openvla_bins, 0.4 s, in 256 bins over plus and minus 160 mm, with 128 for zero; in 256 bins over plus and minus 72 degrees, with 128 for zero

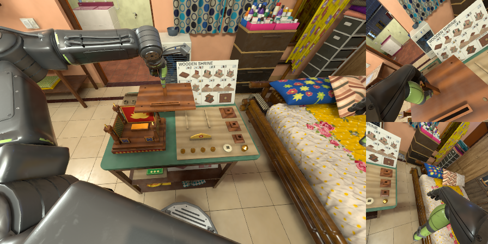R 424 3 302, 0 64 77, 55 -64 54, 96, tips 15 -12 123, 21 106 124, 4 106 125, -13 107 122, -28 104 102. L -85 -172 566, 1 63 77, 9 77 -63, 2, tips 15 -36 124, 16 -61 125, 7 -46 63, -10 -42 56, -21 -38 54. Base. Head 18 50. Camera 1417, 0 -64 -77

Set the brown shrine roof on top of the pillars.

128 128 128 128 128 128 255 128 128 128 128 128 128 128 128 128 128 128 128 128 128 128 76 134 105 127 128 128 0 128 128 128 128 128 128 128 128 128 128 128 128 128 128 128 128 128 128 128 128
